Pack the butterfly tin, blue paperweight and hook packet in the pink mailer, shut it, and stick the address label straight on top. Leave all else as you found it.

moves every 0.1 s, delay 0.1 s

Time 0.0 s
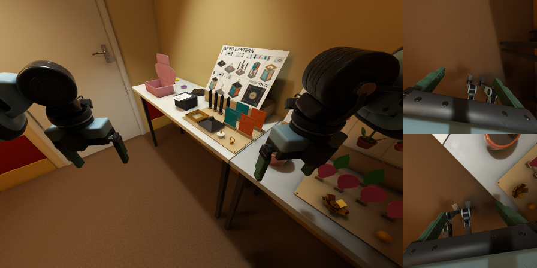C538 R547566298500600500599500512110e620523277 L431572312500600500599500512110e377530258

hold
R500498500 L500498500
R500494500e499506504 L500493500e500504502
R500487500e498506505 L500487500e502504502
R500482500e497501504 L500482500e503498501
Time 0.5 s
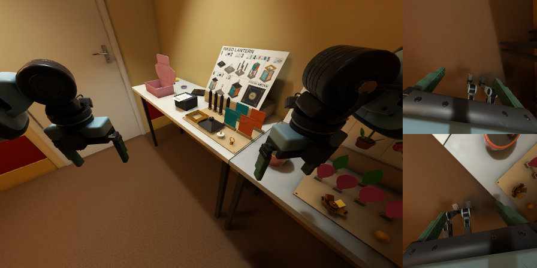C538 R547566298500600500599500512110e620526278 L431571313500600500599500512110e377532259

R500478500501500500500e496497504 L500478500e503494501
R500473500e496493504 L500473500501500500500e504490502
R500476500e496491502 L500476500e504489501
R500478500e496489502 L500478500e504487501
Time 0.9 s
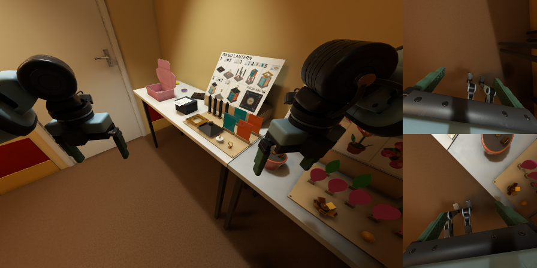C538 R547564301500600501599500511110e618533282 L430569315500600501599500512110e378538262

R500478500e497487501 L500478500e504485500
R500477500e497485500 L500477500e504484500
R500477500e497485500 L500477500e504483500
R500476500e497484500 L500475500e504482500
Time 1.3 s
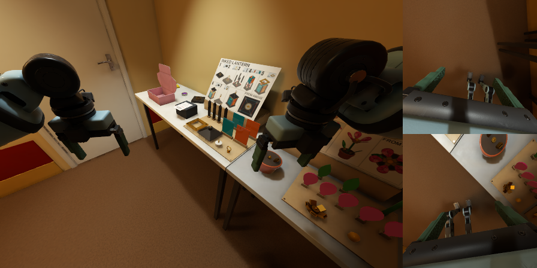C538 R547564303500600501599500511110e616538285 L430569318500600501599500512110e379542265

R500477500e497484500 L500477500e504482500
R499478500e497484499 L500478500e504483500
R500479500e498484499 L500479500e504484499
R500478500501500500500e498484498 L500478500e504483499
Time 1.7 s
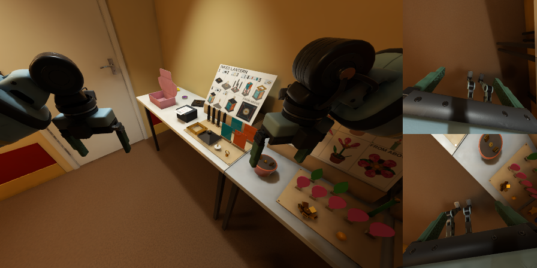C538 R546564306500600501599499511110e614541288 L430569321500600501599500512110e380545268

R500478500e497484498 L500479500e504483498
R500478500e497483498 L500478500e505482498
R500479500e497484497 L500480500e505483498
R500483500499500500500e497486496 L500483500e506486497
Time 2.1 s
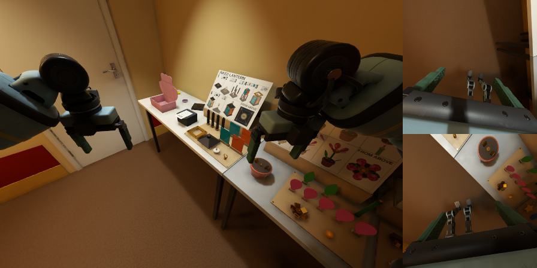C538 R546565310500600502599499511110e613544291 L429570325500600501599500512110e382548271

R500488500e498487494 L500488500e506488496
R500494501e498493496 Le505495497
R500500501499500500500 L500501500499500500500
L500503500
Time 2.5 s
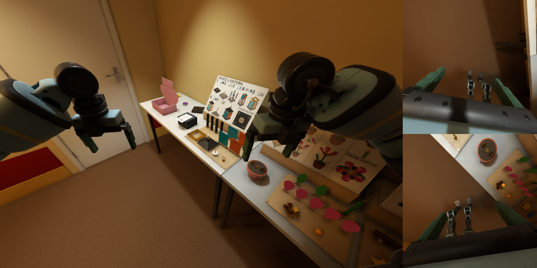C538 R545571315500600500599500511110e611549294 L429576330500600500599500512110e384553275

hold
hold
hold
hold
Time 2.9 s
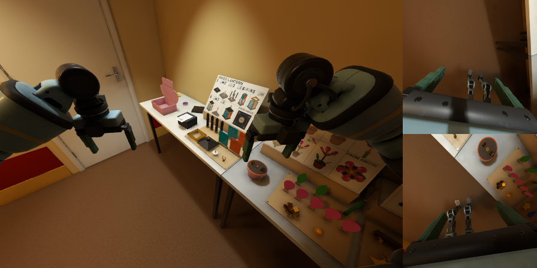C538 R545570315500600500599500511110e611548294 L429576329500600500599500512110e384552275

B501501499
B502502499
B503504498
R499500500 B504506497
B506507496
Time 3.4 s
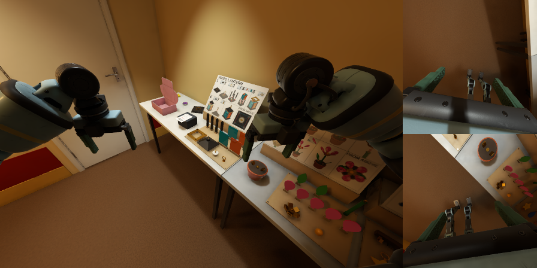C538 R545570315500600500599500511110e611548294 L429576329500600500599500512110e383552275

B507508496
B508509495
B509511494
B510513493
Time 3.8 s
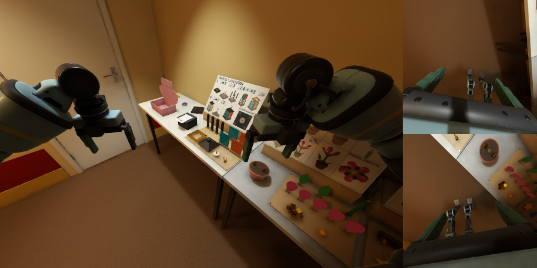C538 R545570315500600500599500511110e610548294 L429576329500600500599500512110e383552275

B512514492
B513515492
B514516491
B515518490
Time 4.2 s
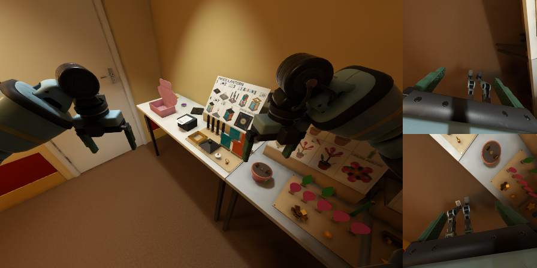C538 R545570315500600500599500511110e610548294 L429576329500600500599500512110e383552276

B516519489
B517521489
B518522488
B519523487
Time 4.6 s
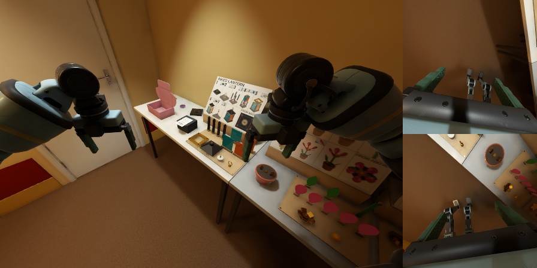C538 R545570315500600500599500511110e610548294 L429576329500600500599500512110e383552276

B520524487
B522525487
B523526486
B523528485
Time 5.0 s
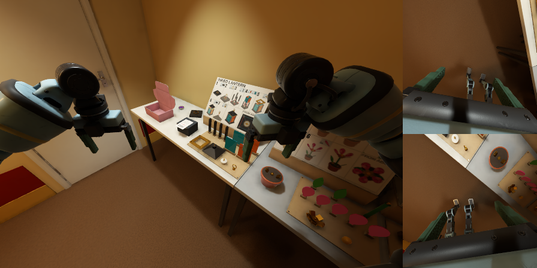C538 R545570315500600500599500511110e610548295 L429576329500600500599500512110e382552277

B524529484
B525530483
B526530483
B527531483
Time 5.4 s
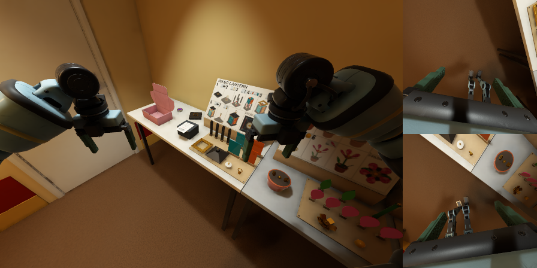C538 R545570315500600500599500511110e610548295 L429576329500600500599500512110e382552277

B527532482
B528533481
B529534481
B530535481
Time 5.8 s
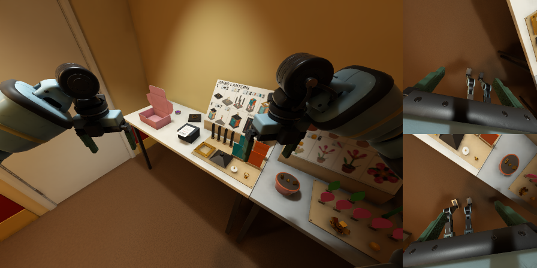C538 R545570315500600500599500511110e611548294 L429576329500600500599500512110e384552275

B530536481
B531537480
B531537480
B532537479
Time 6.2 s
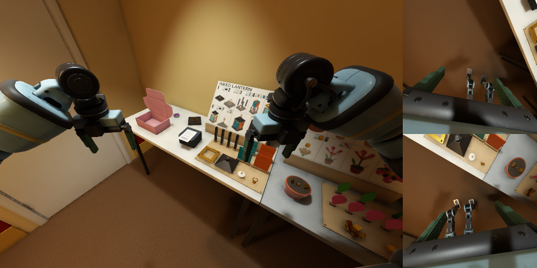C538 R545570315500600500599500511110e609548295 L429576329500600500599500512110e382552277

B533538479
B533539478
B534539478
B534540478
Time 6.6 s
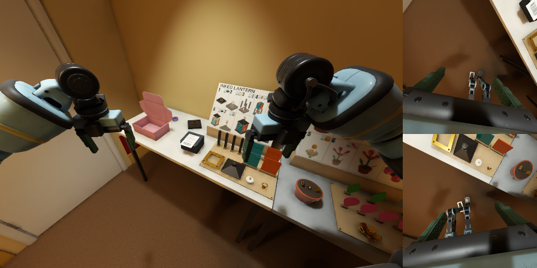C538 R545570315500600500599500511110e609548295 L429576329500600500599500512110e382552277

B534540478
B534540478
B534540478
B535540478
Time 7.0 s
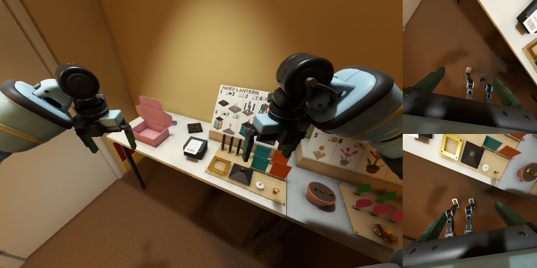C538 R545570315500600500599500511110e610548295 L429576329500600500599500512110e382552277

B535541477
B535541477
B535541477
B535541477
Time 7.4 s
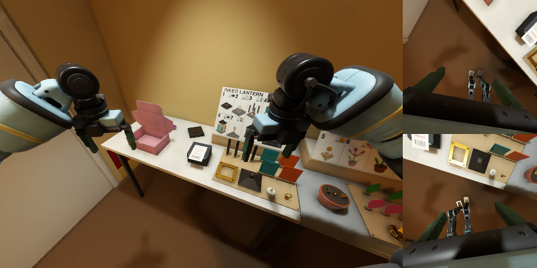C538 R545570315500600500599500511110e611548294 L429576329500600500599500512110e384552275

B535541478
B535541478
B535541477
B535541477
